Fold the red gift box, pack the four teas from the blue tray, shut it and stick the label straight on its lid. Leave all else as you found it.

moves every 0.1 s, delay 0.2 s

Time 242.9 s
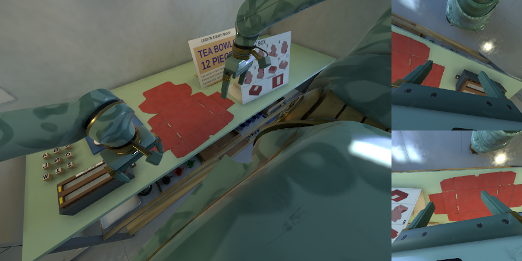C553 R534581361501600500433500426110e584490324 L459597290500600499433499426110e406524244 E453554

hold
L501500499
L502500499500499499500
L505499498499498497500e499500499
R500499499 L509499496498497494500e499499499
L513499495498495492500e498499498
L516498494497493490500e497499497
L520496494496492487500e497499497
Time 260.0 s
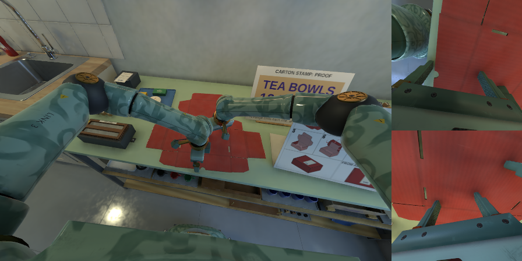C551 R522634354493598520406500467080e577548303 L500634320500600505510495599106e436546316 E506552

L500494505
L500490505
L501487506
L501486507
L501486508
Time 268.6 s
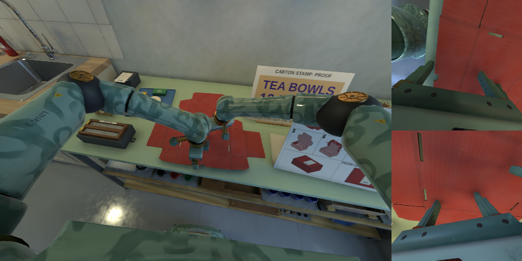C551 R522634354492597522405500467080e577548302 L499632321501600506511494599105e434545316 E506552

L501492507
L501488509
L501485512
L501484515
L502483518
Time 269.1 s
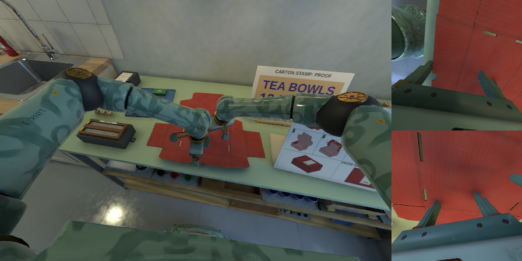C551 R522634355492597522405500467080e577548303 L499628324501600505511495599106e434543316 E506552

L502484519
L502490515502500500500
L501497509
hold
hold
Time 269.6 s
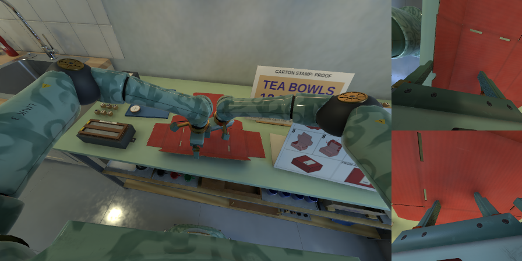C551 R522634355492597522405500467080e577548303 L500621329500600505511495599106e434539316 E506552

L499494511509500499500
L498487516516500498489
L496489517520499498500
L495495515520500498479
L494501514520500497500
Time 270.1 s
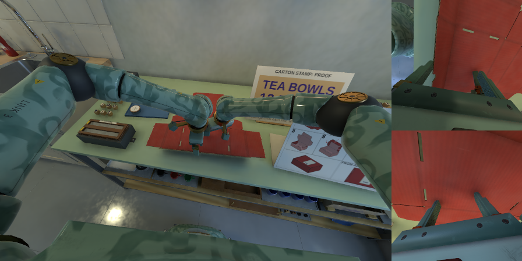C551 R522634355492597522405500467080e577548303 L499618332502598518511482598096e432537316 E506552

L494503513519500497488
L493504511519500498500
L493503509519500498491
L493504508520500498500e501508500
L494504507519500498496
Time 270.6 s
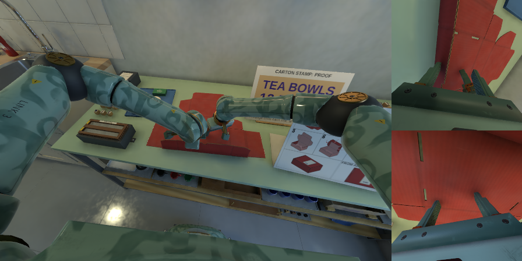C551 R522634355492597522405500467080e577548303 L496618336505587549509451587064e430536316 E506552

L496504506516500498500
L497503505512500498500
L494498500501501500500
L490494494489501501507
L487492490483501501500
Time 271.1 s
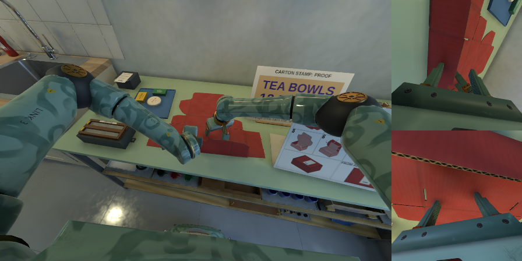C551 R522634355492597522405500467080e577548303 L494619338508573568508432573060e430541316 E506552

L486495489481501501508
L483501490481502500500
L481507491481502499506
L476511494483502498500
L472511498486502498503
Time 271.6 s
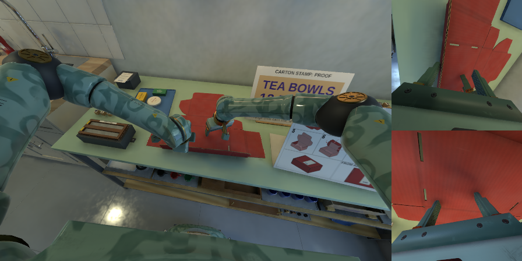C551 R522634355492597522405500467080e577548302 L487618332509589544510455589082e420534314 E506552

L466511502489502497500
L463511505490501497500
L469511512491501496500
L477511519491501496500
L490510527491501496500
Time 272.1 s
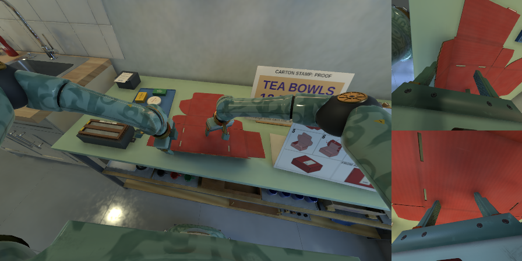C551 R522634355492597522405500468080e577548302 L471623332515596523511475596085e403535307 E506552

L502508531491501496500
L514506530492500498500
L523504525492499499500
L531505516492497500500
L534506507493494500500e537505514
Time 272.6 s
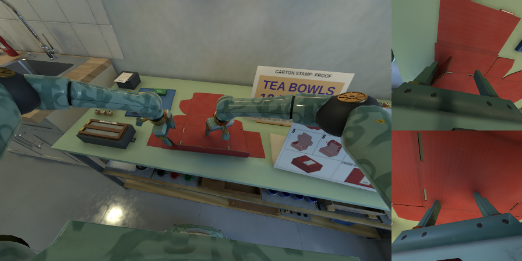C551 R522634355492597522405500468080e577548302 L470627345521598507510490599085e403539307 E506552

L531507495493492501500
L526506486494492501500
L518506478494492500500
L510505477495493500500
L504503485
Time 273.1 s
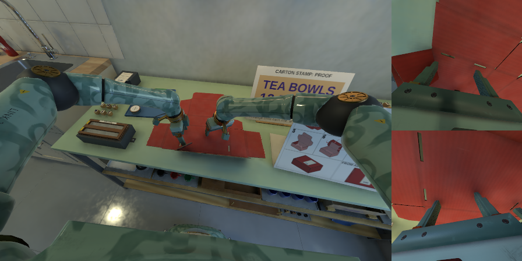C551 R522634354492597522405500468080e577548302 L485630343520598496498505600085e420542314 E506552

L500501496499497500500
L493495512498494500500
L485488526498489501500
L477485530500486502500
L472487525503484503500
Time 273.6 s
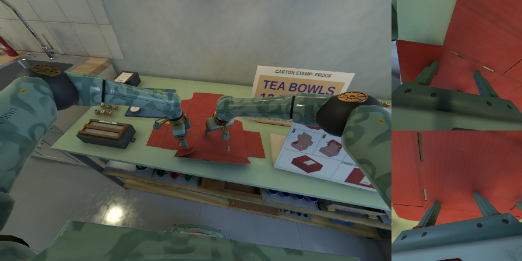C551 R522634354492597522405500467080e577548303 L484629342520598494489508599085e419541314 E506552

L469489519504483503500e483482495
L468491514505483503500
L468492512505482502500
L469494512504482501500
L472497513503482500500
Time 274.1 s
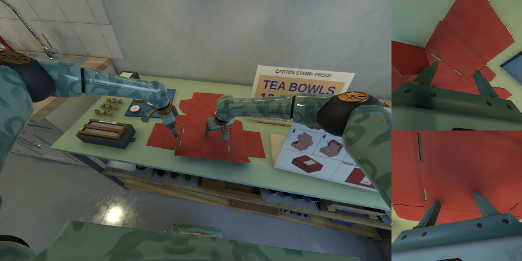C551 R522633354492597522405500467080e577548302 L468622353516599507457500590085e410533310 E506552

L477499515503481499500e485503493
L481500516502481499500e489506495
L482501517501481499500e495504498
L484502518500481498500e499501500
L487502518501481498500e501501501
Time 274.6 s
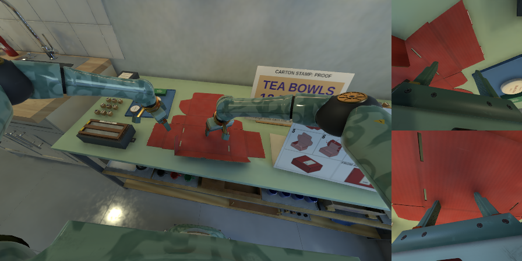C551 R522634355492597522405500467080e577548303 L456622360513598516432497573085e404533308 E506552

L497503516501482498500e508502504
L509505515501482497503
L521506515500481497500
L527507514500481497500e524512510
L531507514500481496500
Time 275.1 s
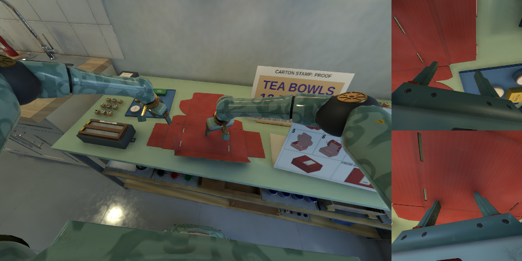C551 R522634355492597522405500467080e577548303 L456624369511597521410501543088e409535310 E506552

L530508513500482496500
L527509511501485497500
L521511509501488498503
L511514505500493499500
L504514503
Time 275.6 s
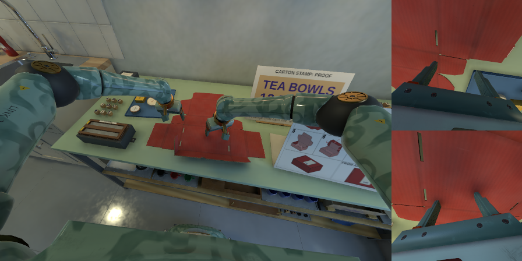C551 R522634354492597522405500467080e577548302 L470628375509597524401506515091e422540314 E506552

L500512501
L500508501
L500505501
L500505500
hold
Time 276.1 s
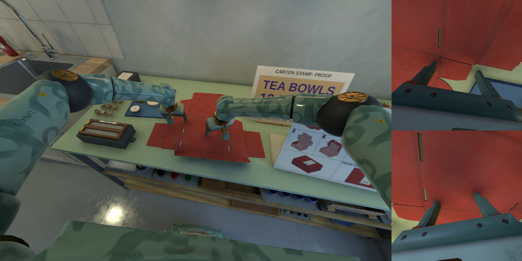C551 R522634354492597522405500467080e577548302 L471633375509597525401506513091e425544315 E506552

hold
R500512498 L503502503
L505502505500500499500
L508501507
R499511499 L508501507
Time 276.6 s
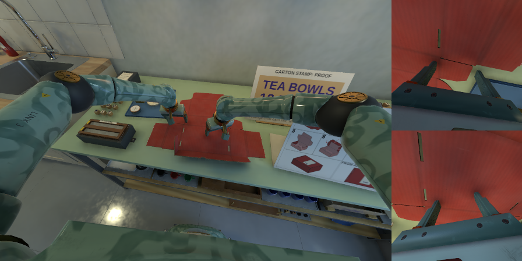C551 R522634355492597522405500467080e577549303 L472633376509597525401506513091e426545315 E506552

L507501506
L506501504
L504501502
L505501500
L505499499
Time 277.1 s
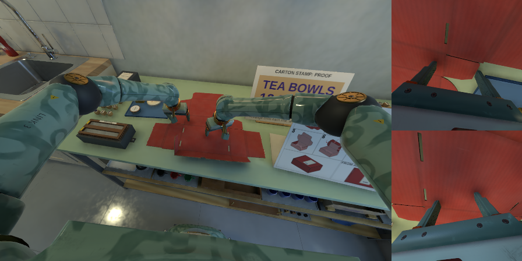C551 R522634355492597521405500467080e577548303 L474633378509596525401506513091e429546315 E506552

L505496499500501499497
L505493499
L507489499499500499500
L509485499
L512482499
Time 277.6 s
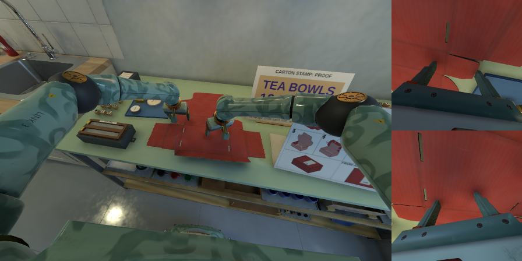C551 R523634355493598521405500468080e577548303 L475631378508596525401505513091e429544315 E506552

L516481498
L520480497e506485501
L523483497
L524488496499501497500
L523493496498502491500
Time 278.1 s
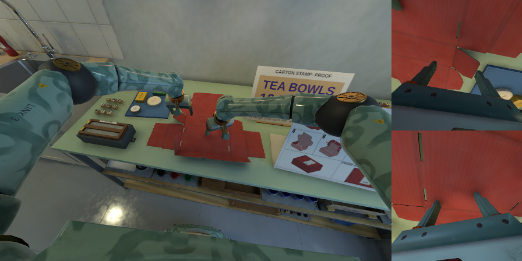C551 R522634355493597521405500467080e577549303 L481620378507596525401504513091e432537316 E506552

L523498495498504484488
L521504496497505480500
L517505499497505480491
L516504498497505481500
L517506497498505482493
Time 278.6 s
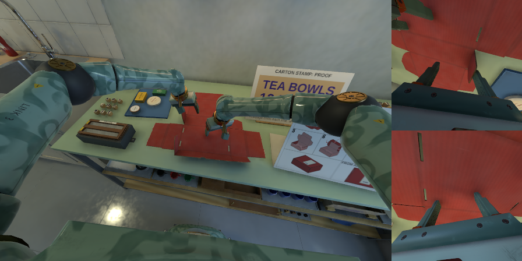C551 R522634354492597521405500467080e577548303 L490618375530593521405527518069e427541315 E506552

L519512498499503487500
L520518498499501492500
L519522498499501496500
L514521499
L507513500
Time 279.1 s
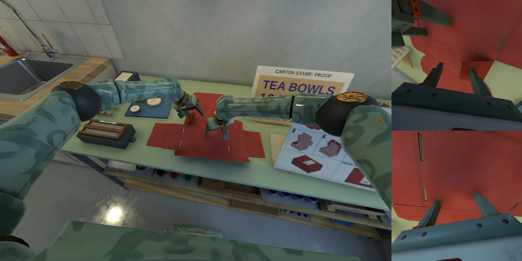C551 R522634354492597521405500467080e577548303 L499623374548586517413545522062e427551314 E506552

L501503500500499501497
R500505498 L490489502501498505500e494481503
R500498497 L480478502501498509500e489468504
R500484497 L472479498502497513500
R501469496500501500500 L470487490502496516500
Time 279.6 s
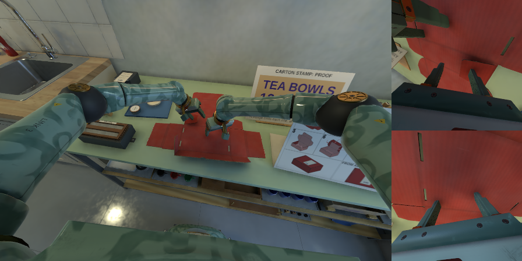C551 R522633353493598520405500467080e577548302 L498623374543588519411539521059e428548314 E506552

R505464492500505501500 L478497479502496517500
R509468487499509502487 L488504472501496516500
R513474482499514503500 L503509469499498514500
R516478477499517503476 L515512470498501512520
R517480475499519504500 L524514473497503511500
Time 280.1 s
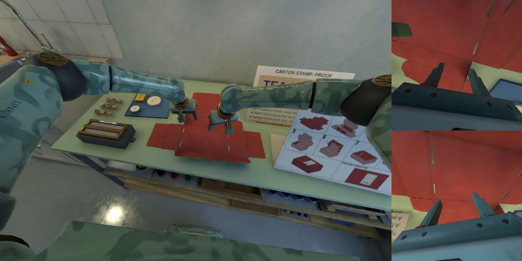C551 R525619350493598521403498476067e583539301 L489621365519595523403516516059e426536315 E506552

R518482474499518504481e523477488 L526515476497503510523
R520485472501515503500e526481485 L522516481497502507500
R524490470504511502488e530486481 L515515486498502505508
R528495467507506501500 L508513493
R531499465509502501494 L503513497
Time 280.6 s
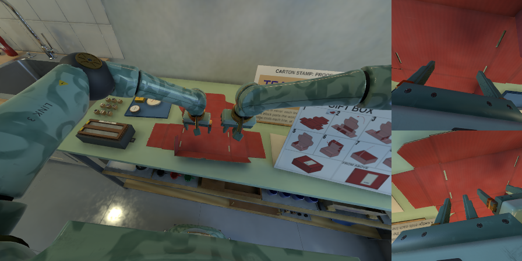C551 R536610335493596526401491507017e599527293 L501629353504598517402500520108e444537315 E506552

R532502464510500501500 L500510499
R532502464511499500496 L499506499
R531505465512499500500 L499503499
R529510467513499501495 L500503499
R522520474513498501500e530538456
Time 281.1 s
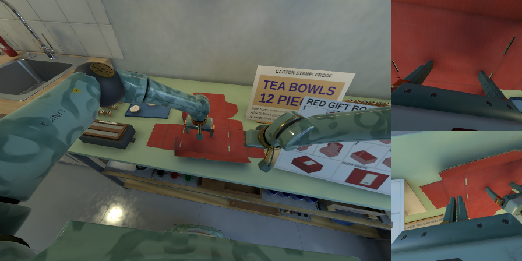C551 R552610317492590544401488505004e620531275 L502634353503598517402500520107e446540315 E506552

R515529482511498502500e519542463
R509533490508498502500
R503532496504498502500
R497531499
R494529499500499501500
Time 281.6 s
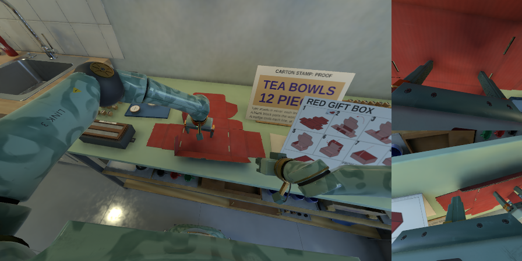C551 R559622309487581557401484501000e629545260 L502633353503598518402500520107e446540315 E506552

R495518499
hold
hold
R500500500
R498500501 L500504499
R488500508 L500505499
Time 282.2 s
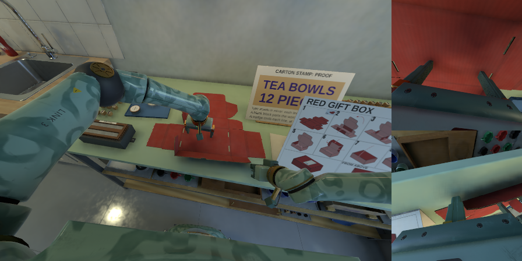C551 R558631308486581557401483499000e627552262 L502633353503598518402500520107e446540315 E506552

R478500516e484504527 L500507499
R476498523499499501500e482499530 L500509499
R479495528498498503500e484493526 L500510499499500500500
R483494534496497504500
R486491534493497505500
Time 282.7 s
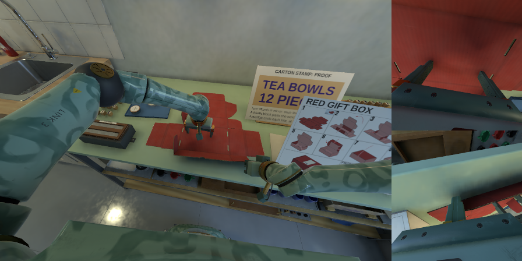C551 R550630315484581557402482499000e621552274 L501634354503598518402500520107e445541316 E506552

R484488529492496508500
R479489525491496509500
R473493519491497508500
R469497512490498507500e477488524
R469502502491499505500e476493522
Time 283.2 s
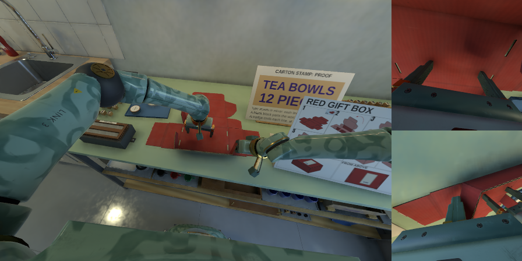C551 R541626329471585544405470496000e614544283 L502634353503598518402500520107e446540316 E506552

R472505494493499502500
R478509487494499501500
R483510484496500501500
R491507489
R499501497
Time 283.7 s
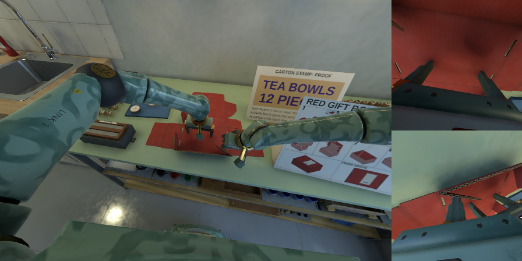C551 R527629327466589532407465499000e604544291 L502634353503598518402500520107e446541316 E506552

R510489509502500499500
R521478518504501497500
R530477520501502493500
R536482519496503490500
R538488519493504487500
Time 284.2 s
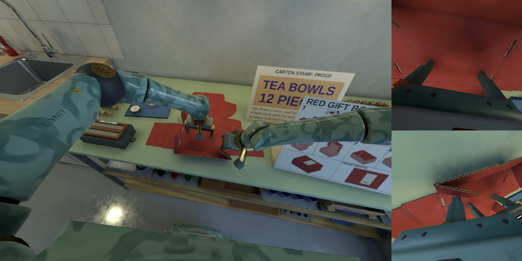C551 R529625329468588534406466499000e607541289 L502634353503598518402500520107e446541316 E506552

R537493520492505486500
R530496527492504489500e490494507
R522499536494502492528
R515503542496501494500
R509507544498501495540
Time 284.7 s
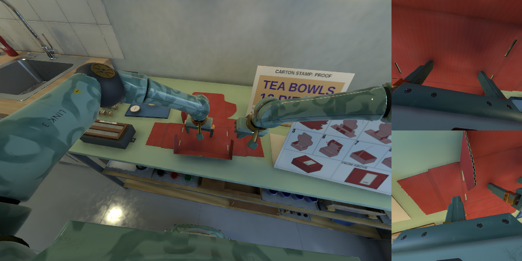C551 R548619342489596525401487508000e604531291 L502634353503598518402500520107e446541316 E506552

R505513544500501497527
R503518541502501498531
R502521535503500499500
R501520528504500499513
R500519517
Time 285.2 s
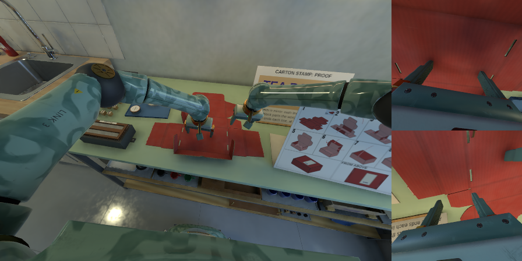C551 R552624362495597523401493509077e593538297 L502634353503598518402500520107e446541316 E506552

R500517507
R500512502
R500508501
R500506501
R500505500
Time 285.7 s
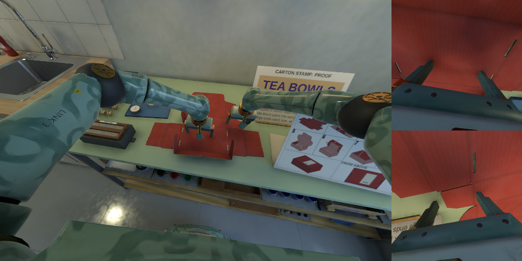C551 R552633369496596526401494509090e587547300 L502634353503598518402500520107e446541316 E506552

hold
R500504500
hold
hold
R497504502 L501510498
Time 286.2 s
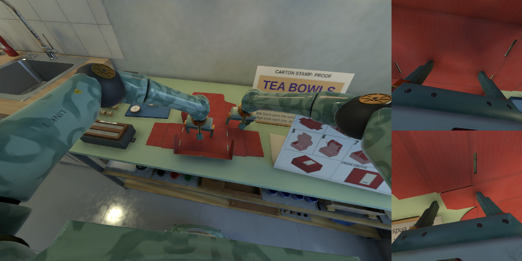C551 R552634369497596527401494509090e586547300 L502634353503598518402500520107e446541316 E506552

R494503503 L501511498
R491503504
R490502505
R491502504
R493502503
R494502502 L501511499
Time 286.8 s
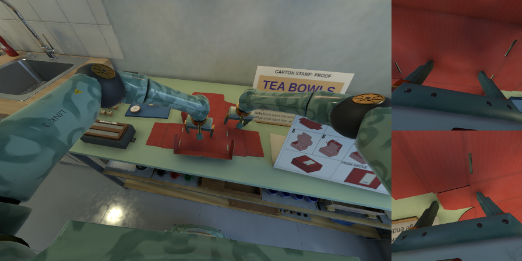C551 R550634370498596526401495510090e584548301 L502634353503598518402500520107e446541316 E506552

R494501502
R494499502
R494496502
R493492501e501492501
R493488501e501489502
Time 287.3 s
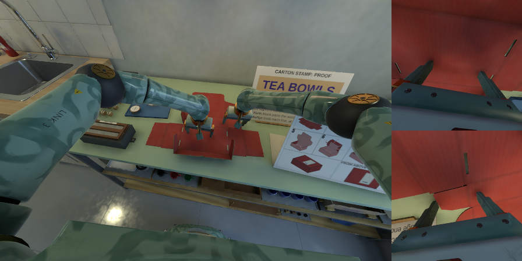C551 R548634371498596526401495510092e582548301 L501634354503598517402500520107e446541316 E506552

R490485501
R488483502
R483481502
R480481502
R477484503
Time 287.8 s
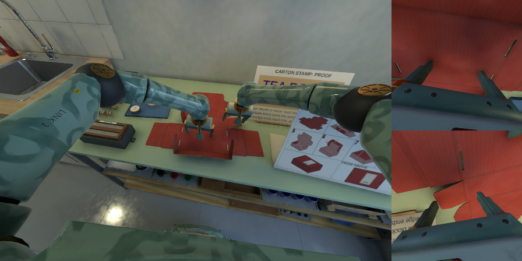C551 R546626371498596527401496510092e582542302 L501634353503598517402500520107e446541316 E506552

R479488503500499503500
R480491503501498509500
R481494502501496515488
R484499501501495517500
R485502502502495518487
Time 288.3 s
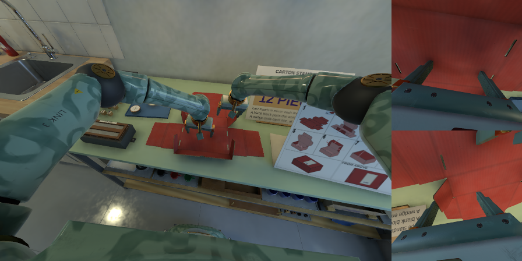C551 R537619372493596527401490508090e580539303 L502634353503598517402500520107e446541316 E506552

R485505502502495518500
R484507502502496517493
R481513503502497512500
R480519503501498507500
R482522503500499504500
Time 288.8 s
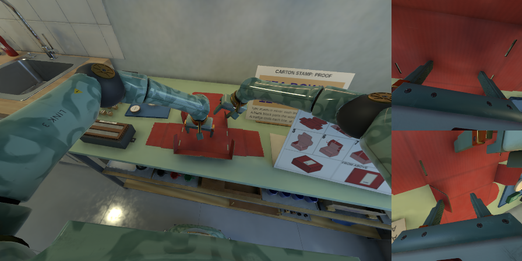C551 R528620372460587528409459499062e586550300 L502634353503598517402500520107e446541316 E506552

R487521502
R493514501
R499503501500500499497
R507491500499501495500e503483503
R517480500498503491500
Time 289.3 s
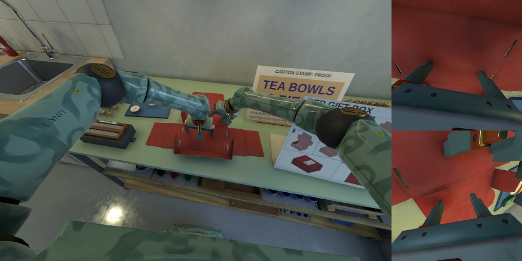C551 R521628373456585528411455498062e581556300 L502634353503598517402500520107e446541316 E506552

R526480502498504487500
R530490503497504484500
R531501507497505483500
R530508511497505482471
R530514513498505481500
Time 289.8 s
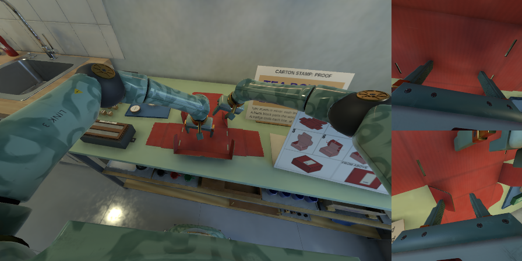C551 R531621373476593527404474503059e581545302 L502634353503598517402500520107e446541316 E506552

R526514514499505482500
R517510509499503488500
hold
hold
hold
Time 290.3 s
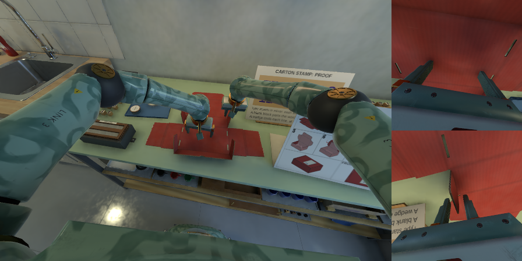C551 R543626378503597525401500511030e571547304 L502634353503598517402500520107e446541316 E506552

hold
hold
R501501502
hold
R500502502
hold
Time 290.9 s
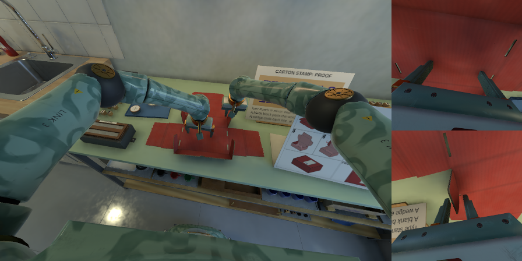C551 R543626379503597526401500511030e571547304 L502634353503598517402500520107e446541316 E506552

hold
hold
R500501502
R499502503500500500496 L500511499
R498503503
R498504503500500500496 L499511499
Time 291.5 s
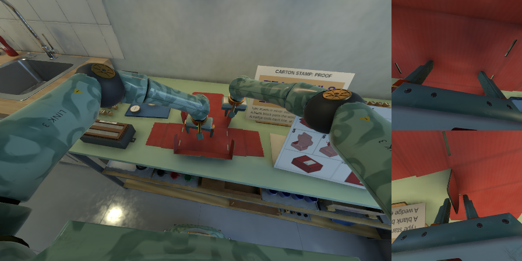C551 R543627379503597526401500511030e570548304 L502634353503598517402500520107e446541316 E506552

R499503502500500500496
R499502501500500500496
R500500501500500500496
R500500501500500500496
R501500501500500500496
